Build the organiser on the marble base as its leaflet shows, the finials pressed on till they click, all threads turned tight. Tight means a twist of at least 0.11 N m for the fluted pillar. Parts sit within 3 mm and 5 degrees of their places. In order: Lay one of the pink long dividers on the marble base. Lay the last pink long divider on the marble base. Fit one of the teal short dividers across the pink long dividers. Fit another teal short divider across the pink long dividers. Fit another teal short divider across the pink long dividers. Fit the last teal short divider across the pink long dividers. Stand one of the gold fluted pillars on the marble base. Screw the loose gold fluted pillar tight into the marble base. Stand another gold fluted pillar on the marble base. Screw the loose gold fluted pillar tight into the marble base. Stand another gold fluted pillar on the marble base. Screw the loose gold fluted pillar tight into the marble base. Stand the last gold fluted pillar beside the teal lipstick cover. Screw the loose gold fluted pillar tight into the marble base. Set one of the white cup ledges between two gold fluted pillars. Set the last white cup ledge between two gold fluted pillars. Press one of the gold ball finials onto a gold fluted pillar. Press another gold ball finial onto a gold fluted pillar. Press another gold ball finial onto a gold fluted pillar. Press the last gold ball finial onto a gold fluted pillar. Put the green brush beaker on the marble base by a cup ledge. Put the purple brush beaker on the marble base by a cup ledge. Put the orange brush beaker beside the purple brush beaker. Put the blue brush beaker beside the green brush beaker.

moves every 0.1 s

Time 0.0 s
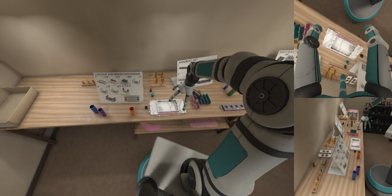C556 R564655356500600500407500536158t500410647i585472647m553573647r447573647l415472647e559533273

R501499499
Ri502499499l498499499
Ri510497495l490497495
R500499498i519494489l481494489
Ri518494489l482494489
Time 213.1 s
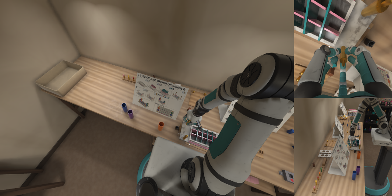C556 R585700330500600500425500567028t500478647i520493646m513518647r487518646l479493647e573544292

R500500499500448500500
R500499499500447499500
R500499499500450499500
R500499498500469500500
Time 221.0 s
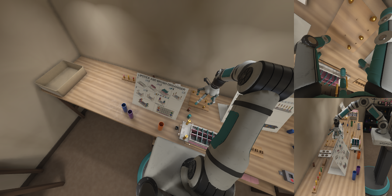C556 R622684378499600499582500442097t500439647i612463629m532545647r468544647l391465633e586558303

R497503554501470499500t500508500m493490500r506491500
R478503547501477499500t500508500m497496500r503496500
R463502539501485500500t500508500m497496500r502496500
R455501530501492500500t500509500m499498500
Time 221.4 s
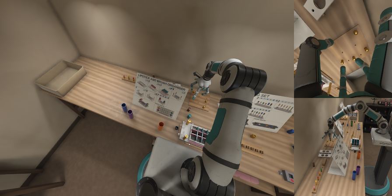C556 R612686397500600500595500470080t500449647i612463629m527538647r473537647l391465633e583569314

R451502524501496500500t500505500
R450502522501497500500t500505500
R450502521t500503499i499500501m498497499r503497499l497499497
R450502521500499500500t500501500i501500500m499500500r501500500l496499496
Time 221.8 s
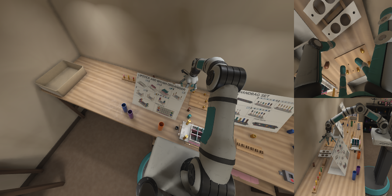C556 R590687407501600500596499473072t500455646i612463629m526536646r474535646l391465633e573573319

R452503520500498500500t500501500r500501500
R454504519m501501500
R457505519
R459506518
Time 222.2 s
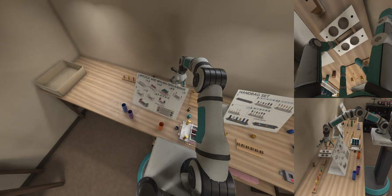C556 R570689416501600499597499475073t500455646i612464630m526536646r474536646l391465633e564580324

R464506516
R472505513
R482503508
R491501503
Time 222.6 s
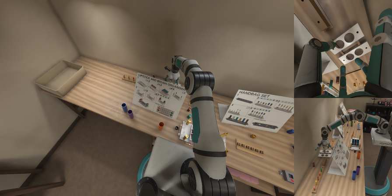C556 R559692421501600500597499475073t500455646i611464631m527536646r474536646l391465633e558587327

hold
hold
hold
hold
R501509501
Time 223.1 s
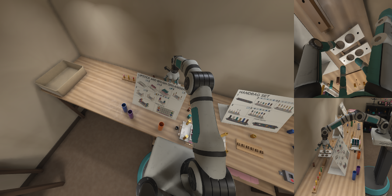C556 R559692421501600500597499475073t500455646i611464631m527536646r474536646l391465633e558587328

R501520503501500501500
R501530505
R502534505
R501532502
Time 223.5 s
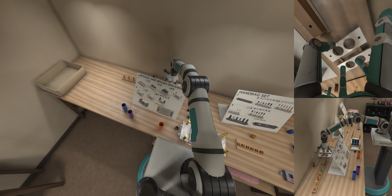C556 R559704424500600500597500475073t500455646i611464631m527536646r474536646l391465633e558598331

R501525500
R500518499
R500514498
R500508499
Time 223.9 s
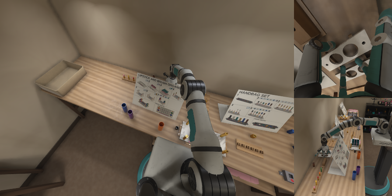C556 R559713424500600500597500475073t500455646i611464631m527536646r474536646l391465633e558605332

hold
hold
hold
Rt500503500m498498500r502497500
Rt500505500m497497500r503496500
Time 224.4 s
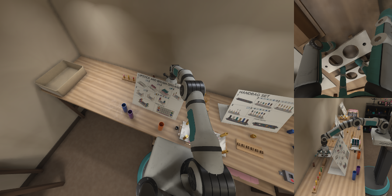C556 R559714424500600501597500475071t500457646i611464631m526536646r475535646l391465633e558606332

Rm497497500
Rt500505500m498496500r503496500
Rt500504500m498496500r503496500
Rt500505500m498496500
Rt500499500m499499500r499500500
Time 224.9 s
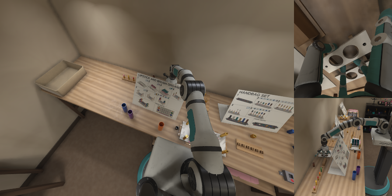C556 R559714424500600501597500475061t500461647i611464631m523532647r477532647l391465633e558606332

Rt500504499i501500499m498498499r502497499l497499497
Rt500509497i498501502m496495498r504494498l500500499
Rt500512496i495502505m495493497r506491497l503501502
R501492498i493502506m495492498l505501504
R501480498t500511496i493502506r506491497l504501503
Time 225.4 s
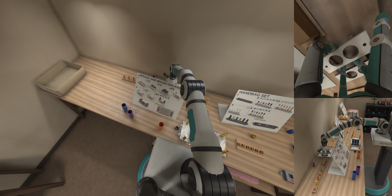C556 R559713424500600500597500475058t500463646i607465635m522531646r478531646l397467638e558605332

R503466496i494502504m496492498r505491497l502501502
R507457492i496501503
R515452486i496501503l501500500
R524452481i495501503
